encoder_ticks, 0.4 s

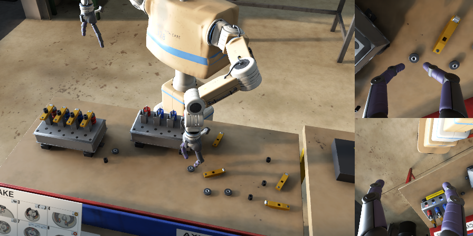R joints 143 43 -116 118 -84 37 69, 324 -305 299, 0 0 -100, 0 100 0, 126, tips 0 -74 146, 0 74 147. L joints 106 51 -127 94 -64 7 38, 391 410 64, 0 0 -100, 6 100 0, 40, tips 0 28 146, 0 -28 146. Torso joints 505. Base. Camera 1079 1000 1142, -52 -51 -68, -70 71 1
3676,2538,727,3396,1096,2473,2831,126,0,-74,146,0,74,147,3251,2632,607,3119,1320,2131,2480,40,0,28,146,0,-28,146,505,0,0,2048

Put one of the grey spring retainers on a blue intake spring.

3672,2539,726,3399,1100,2468,2834,126,0,-74,146,0,74,147,3156,2623,644,3072,1353,2093,2453,40,0,28,146,0,-29,146,507,0,0,2048
